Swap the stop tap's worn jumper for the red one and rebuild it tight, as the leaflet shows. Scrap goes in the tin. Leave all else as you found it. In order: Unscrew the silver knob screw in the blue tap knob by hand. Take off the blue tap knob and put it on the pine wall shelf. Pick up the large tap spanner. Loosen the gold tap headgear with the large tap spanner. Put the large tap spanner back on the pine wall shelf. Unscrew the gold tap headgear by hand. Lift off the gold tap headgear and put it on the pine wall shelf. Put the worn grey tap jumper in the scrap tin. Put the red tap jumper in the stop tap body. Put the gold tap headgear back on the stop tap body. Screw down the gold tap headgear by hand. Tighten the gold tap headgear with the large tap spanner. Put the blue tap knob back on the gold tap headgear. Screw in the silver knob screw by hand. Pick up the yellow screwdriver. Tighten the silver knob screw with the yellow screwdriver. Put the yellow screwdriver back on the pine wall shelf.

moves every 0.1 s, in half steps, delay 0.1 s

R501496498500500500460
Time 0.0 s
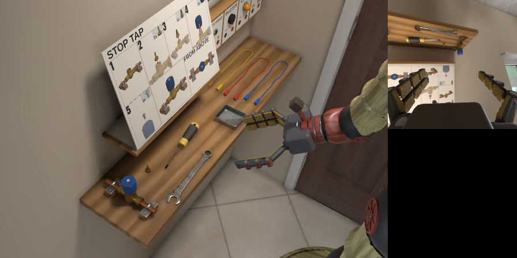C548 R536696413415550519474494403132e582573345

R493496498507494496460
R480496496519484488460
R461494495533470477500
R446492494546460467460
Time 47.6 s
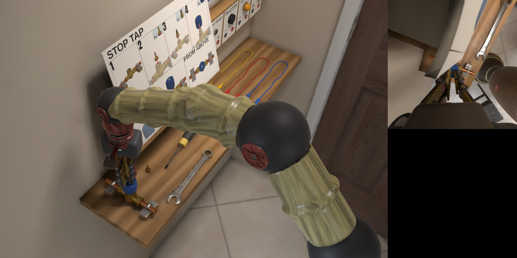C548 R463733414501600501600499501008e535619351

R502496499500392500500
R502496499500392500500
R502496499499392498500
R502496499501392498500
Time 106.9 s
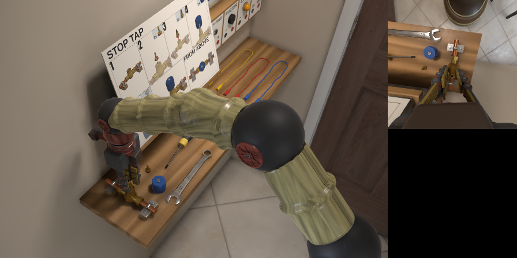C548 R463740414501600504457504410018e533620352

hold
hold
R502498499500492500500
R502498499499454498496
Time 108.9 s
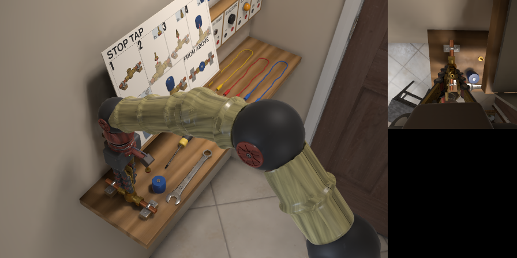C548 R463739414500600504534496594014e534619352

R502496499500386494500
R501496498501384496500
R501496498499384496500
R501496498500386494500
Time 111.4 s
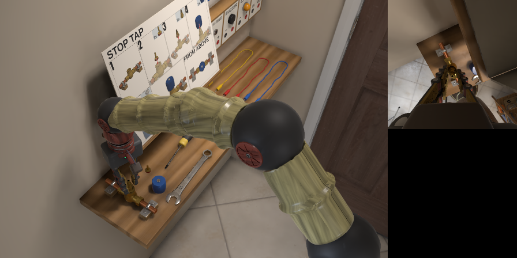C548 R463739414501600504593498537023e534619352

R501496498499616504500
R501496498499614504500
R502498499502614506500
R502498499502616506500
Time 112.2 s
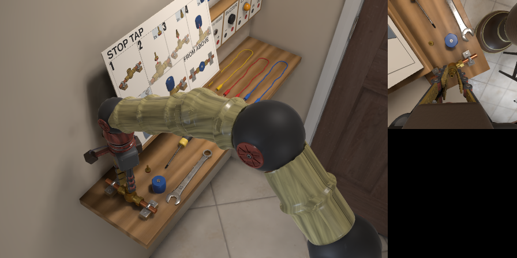C548 R463739414501600504538503408023e534620352

R500496500502616506500
R501498498502608506488
R501498498501568504500
R501498498501526502500
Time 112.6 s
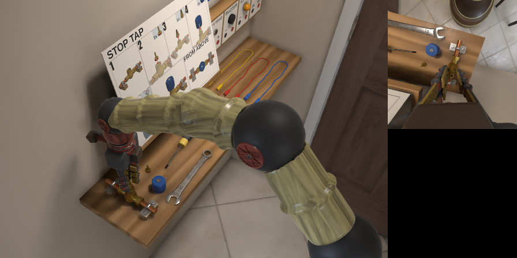C548 R463739414501600504462504408023e534620352

R502496499
hold
hold
R502498499500500500500
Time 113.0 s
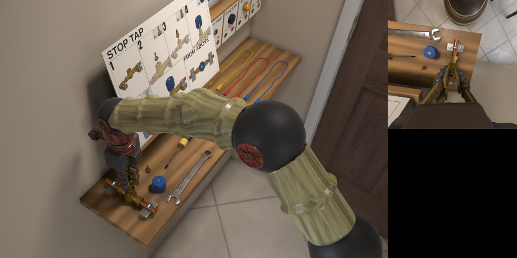C548 R462739414500600504458504409014e534620352

hold
R502498499500494500500
R504498499499458498496
R504498499499420496500
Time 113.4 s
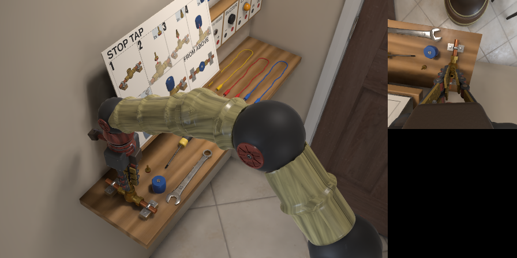C548 R462739414500600504462504408014e534620352

R504496499501400496500
R502496499501396496500
R502496499499396496500
R502496499498396494500
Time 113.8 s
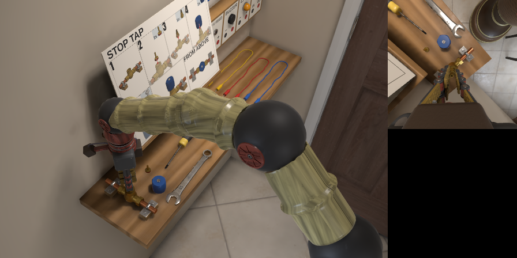C548 R463739414500600504532504405013e534619352

R502496499501396496500
R502496499501396496500
R502496499499396496500
R502496499498396494500
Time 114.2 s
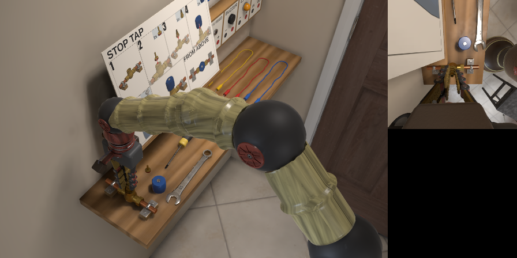C548 R463739414501600504592501461013e534620352

R502496499501396496500
R502496499501394496500
R502498499499394496500
R502498499498396494500
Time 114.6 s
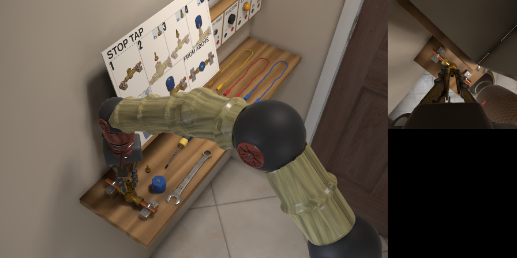C548 R463739414501600504597498526013e534619352

R502498499500396494500
R502498499501396496500
R502498499501396496500
R502498499501396496500
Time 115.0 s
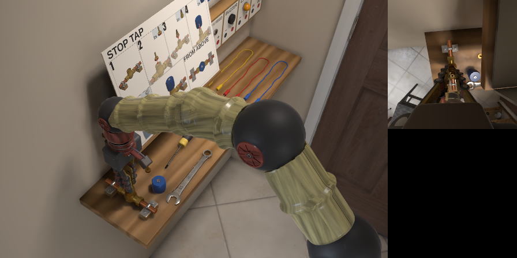C548 R463739414500600504545496589013e534619352

R502498499500396494500
R502496499500402494500
R502496499501438496500
R502494499500476500500
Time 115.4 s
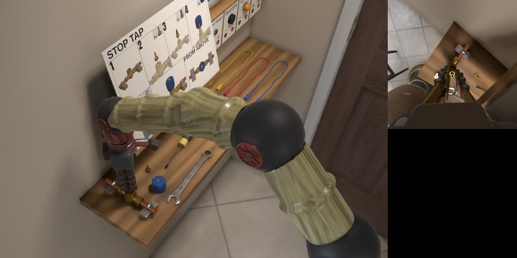C548 R462739414501600504483496598013e533619352

hold
R502494499500500500500
hold
hold
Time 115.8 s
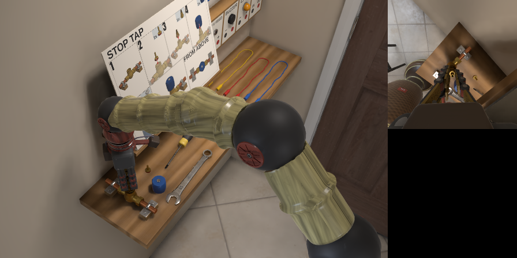C548 R463739414501600504481496598013e534619352

R502480499
R502466499
R501462498500498500500
R496472493500492500500
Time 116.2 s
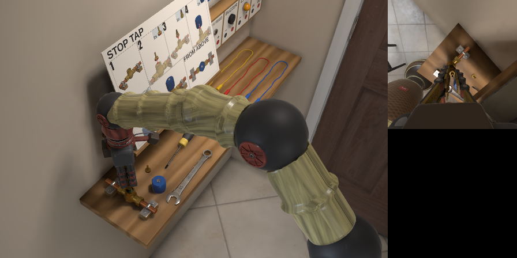C548 R463734414501600504481496598013e535618351

R483492486498478501500
R470512478496464499500
R464532471494454500500
R461540470494454502500
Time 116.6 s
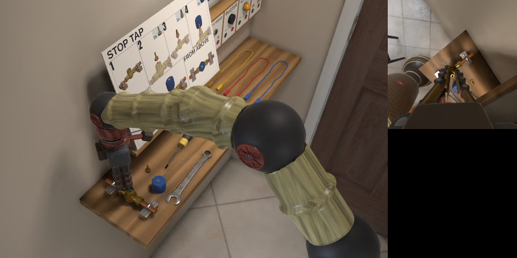C548 R457736410501600502459499591013e531620351

R475550479496468501500
R490554488498484501500
R499552496
R502544499501498502500
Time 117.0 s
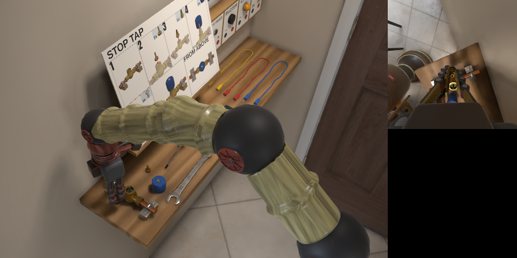C548 R453748407501600500445501584013e526624354

R502530499
R504520499
R504510499
hold
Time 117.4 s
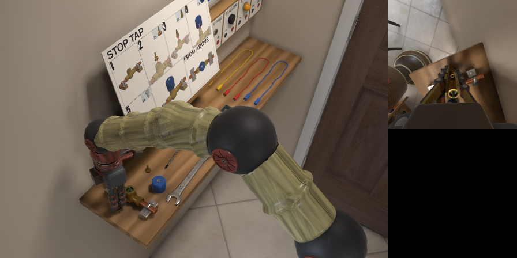C548 R453753407500600500445500583013e525626355

hold
R500500500500500500514
R500500500500500500511
hold
R502500499
